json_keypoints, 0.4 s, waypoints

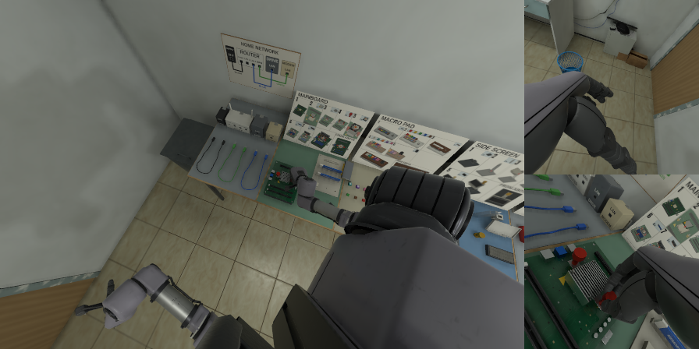R 248 -412 70, 0 0 -100, 64 -77 0, 12, tips 14 33 124, 21 58 125, 5 62 125, -12 43 56, -28 40 51. L 501 406 283, 75 17 -64, 52 -75 41, 96, tips 15 12 123, 26 -105 124, 5 -106 125, -16 -106 122, -40 -102 103. Base. Camera 193 -45 991, 21 -29 -93, -81 -59 0
{"right": {"points": [247.9, -412.2, 189.7, 238.1, -399.4, 69.7, 258.6, -424.0, 69.7], "thumb": [13.8, 33.2, 123.9], "index": [21.4, 58.2, 124.6], "middle": [5.0, 62.3, 125.1], "ring": [-11.8, 42.6, 55.5], "little": [-27.7, 40.1, 50.7]}, "left": {"points": [411.5, 385.2, 360.5, 531.2, 362.0, 306.7, 470.7, 449.1, 259.6], "thumb": [15.0, 12.0, 123.1], "index": [25.9, -105.4, 124.4], "middle": [5.0, -106.2, 125.3], "ring": [-16.1, -106.3, 121.7], "little": [-39.7, -102.0, 103.2]}, "base": [0.0, 0.0, 0.000]}

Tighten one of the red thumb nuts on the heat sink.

{"right": {"points": [247.2, -415.6, 189.8, 241.6, -407.0, 69.8, 252.0, -424.7, 69.8], "thumb": [20.2, 62.0, 111.9], "index": [20.4, 46.8, 120.6], "middle": [5.0, 47.3, 119.1], "ring": [-11.6, 42.2, 55.8], "little": [-27.5, 40.2, 50.6]}, "left": {"points": [411.2, 383.7, 359.5, 530.9, 360.3, 305.6, 470.4, 447.3, 258.4]}}
